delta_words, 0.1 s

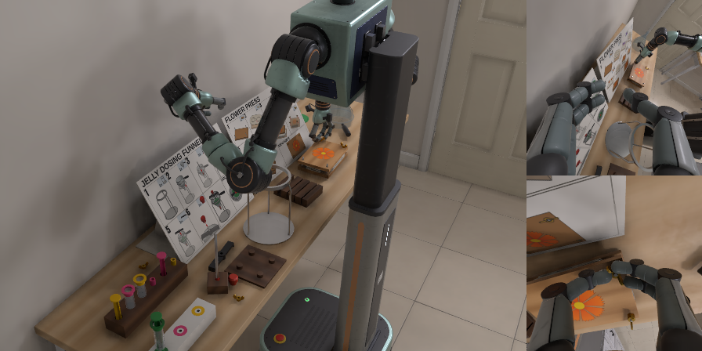R 237 1180 2013, 0 100 0, 68 0 73, 6, tips 0 -11 128, 12 5 130, -12 19 130. L -149 841 1628, 35 59 73, 93 -34 -17, 25, tips 0 22 145, 12 -20 146, -12 -21 146. Base. Camera 1229, 0 56 83, 100 -1 0

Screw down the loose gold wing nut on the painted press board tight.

R down 2 away 1 cw 29 close 3t500501499i500499499m500499499 L right 0 open 1t500500500m500500500 B500500500
